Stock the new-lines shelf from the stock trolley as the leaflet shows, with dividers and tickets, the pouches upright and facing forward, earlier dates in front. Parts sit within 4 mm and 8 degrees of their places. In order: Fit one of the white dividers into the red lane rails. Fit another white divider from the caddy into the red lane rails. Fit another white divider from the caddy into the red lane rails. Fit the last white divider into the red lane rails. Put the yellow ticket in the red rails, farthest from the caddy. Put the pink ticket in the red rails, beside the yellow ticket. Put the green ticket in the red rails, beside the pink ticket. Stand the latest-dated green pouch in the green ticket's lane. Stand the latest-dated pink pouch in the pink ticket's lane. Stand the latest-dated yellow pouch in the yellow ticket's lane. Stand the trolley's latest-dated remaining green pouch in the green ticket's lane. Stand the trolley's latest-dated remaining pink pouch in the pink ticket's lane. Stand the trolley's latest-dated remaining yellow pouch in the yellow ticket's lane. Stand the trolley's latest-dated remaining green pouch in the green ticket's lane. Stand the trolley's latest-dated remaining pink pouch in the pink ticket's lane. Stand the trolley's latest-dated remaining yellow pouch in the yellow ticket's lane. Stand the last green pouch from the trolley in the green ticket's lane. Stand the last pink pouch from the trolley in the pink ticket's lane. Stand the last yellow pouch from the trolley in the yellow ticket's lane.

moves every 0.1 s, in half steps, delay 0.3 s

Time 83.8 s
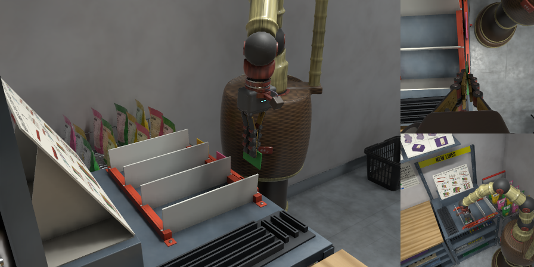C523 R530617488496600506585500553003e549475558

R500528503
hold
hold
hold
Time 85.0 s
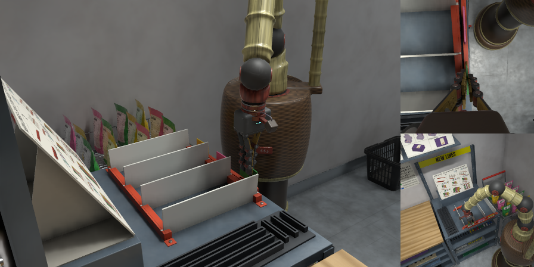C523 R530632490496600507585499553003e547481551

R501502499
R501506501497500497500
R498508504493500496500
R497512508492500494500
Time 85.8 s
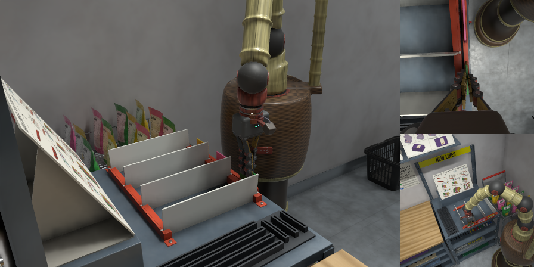C523 R529635491500600501585499553003e546482552

R500498503500500500511
hold
hold
hold
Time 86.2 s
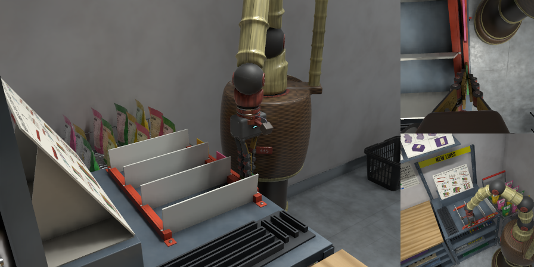C523 R529636491501600500585500553003e545482552

hold
hold
R499494501
R500476503
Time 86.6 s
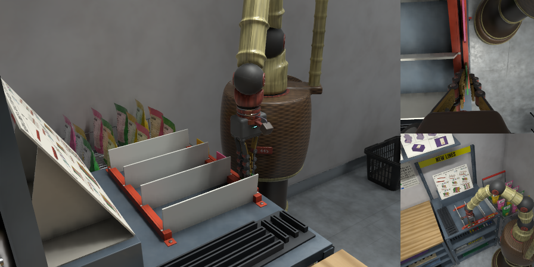C523 R529636491501600500585499553017e545482552

R500450503500500500529
R496414507
R482394516
R449410539
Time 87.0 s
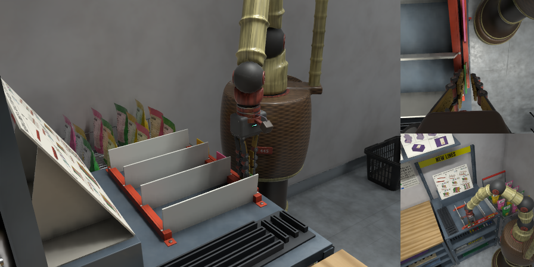C523 R529630491501600500585499553017e546480555

R419442565
R395474581501498499500
R388490585
R388500588
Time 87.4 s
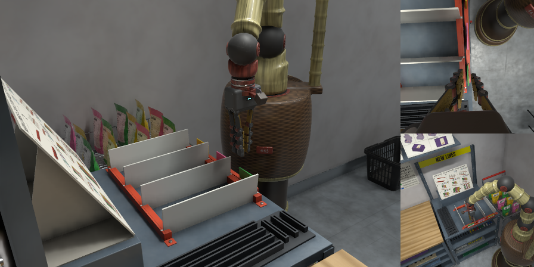C523 R521615498501600499585500553025e545471568

R391502588501498501500
R392502590
R392502590
R391504588503498503500
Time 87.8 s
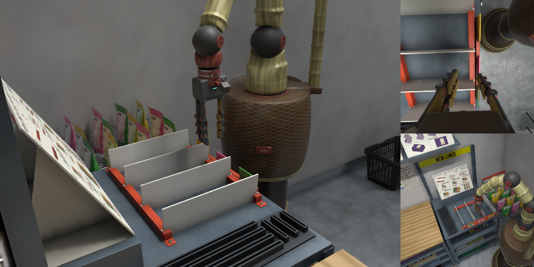C523 R498614515502600499584499554046e538469577

R390508587
R391510588
R391508588
R391506588500498503500
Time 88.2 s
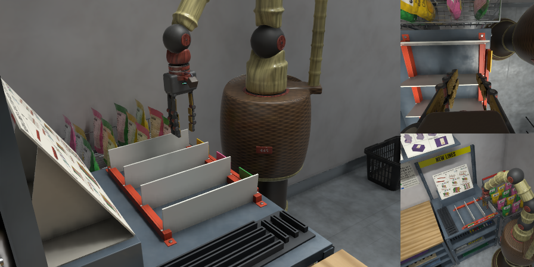C523 R474616534502600499583499555046e529470582

R392508590
R394508588503498503500
R392508587503498503500
R391506586
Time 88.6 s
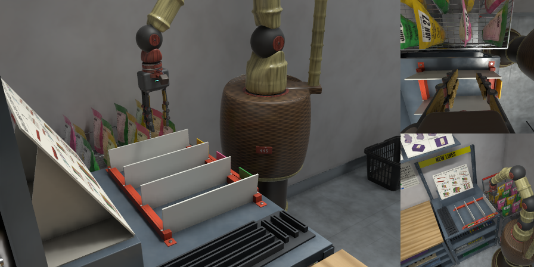C523 R454618550502600499583499556046e517473587

R391508588501498504500
R392508590
R394508588501496501500
R397506586
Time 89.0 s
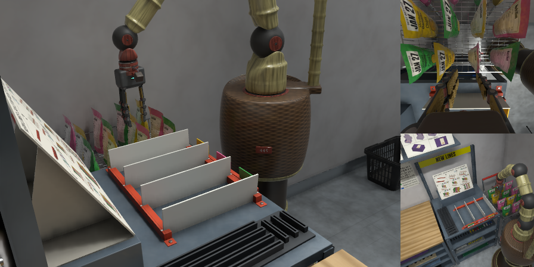C523 R429620569501600499582500557046e504478592

R405506578
R426504561
R452502542
R477500522
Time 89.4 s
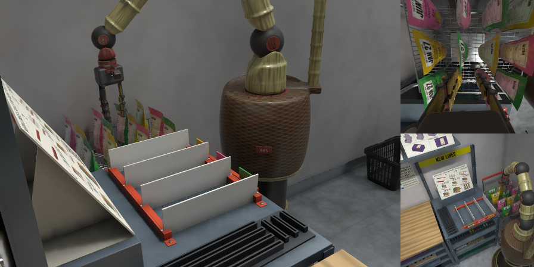C523 R409622585502600499581499558046e491486599

R494496508
hold
hold
hold
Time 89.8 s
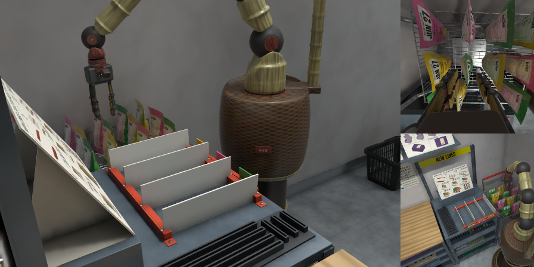C523 R404622589501600500581499558046e487489601

R500498503
hold
R504496502
hold
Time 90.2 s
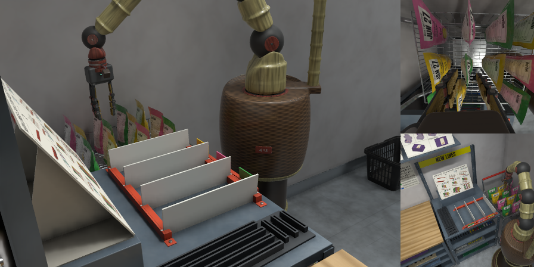C523 R404622589501600500581499558046e487489601

R504496502
hold
hold
R501518501
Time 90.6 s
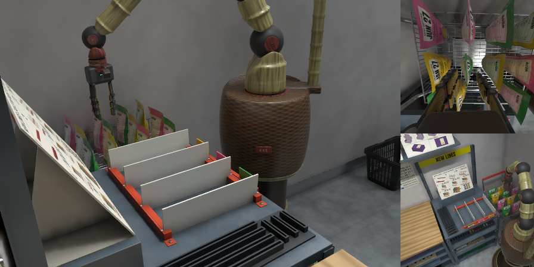C523 R405622589501600500581499558046e488489601

R501538501
R503562500
R500568500
R504576502
R504572502500500503500
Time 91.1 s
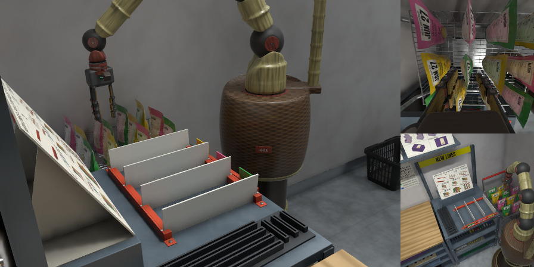C523 R404628589501600500581499558046e484492601

R503564503
R501554501
R501544501
R503536500500500500481
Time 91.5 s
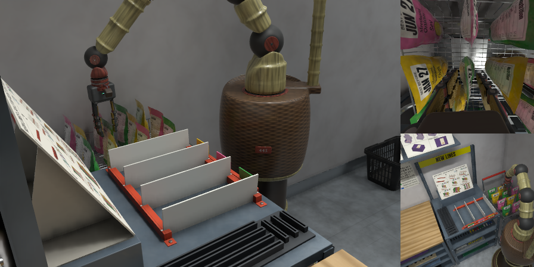C523 R405643589501600500581499558046e478501600

R501518501
hold
hold
hold
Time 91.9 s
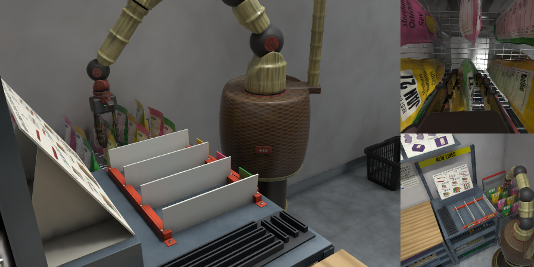C523 R405653589501600500581499558046e475506599

hold
hold
hold
R503496500
